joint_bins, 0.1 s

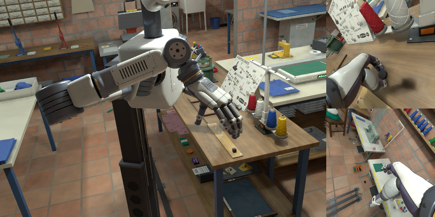R joints 65 110 -38 135 -91 78 -132, 359 -420 561, 0 -1 -100, 96 -29 0, 96, tips 15 -12 123, 21 106 124, 4 106 125, -13 107 122, -28 104 102. L joints -27 36 3 92 -5 -61 93, 287 541 19, 1 0 -100, -25 -97 0, 34, tips 16 -22 124, 23 -71 125, 7 -71 125, -10 -40 66, -21 -39 59. Torso joints 915. Base. Camera 471 -1135 976, -31 84 -44, 95 30 -10

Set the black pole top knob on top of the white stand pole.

128 128 128 128 128 128 128 255 128 128 128 128 128 128 128 128 128 128 128 128 128 128 128 128 128 128 128 128 128 128 72 127 127 128 128 129 128 128 129 128 128 128 128 128 128 128 128 128 128 128
